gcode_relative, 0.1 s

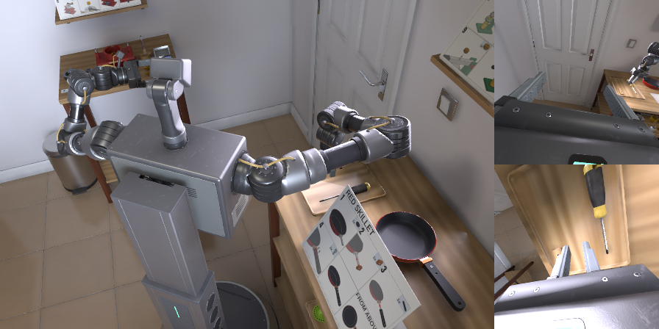R 453 -360 958, 15 -4 -99, -82 -56 -10, 24. L 495 348 1241, 68 -72 -15, -74 -67 -11, 110. Base. Camera -673 -568 2162, 63 31 -71, 37 -92 -7

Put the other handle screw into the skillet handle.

T1 G91 G1 X3.3 Y21.9 Z-3.5 A0.2 B1.6 C3.0 S24.1
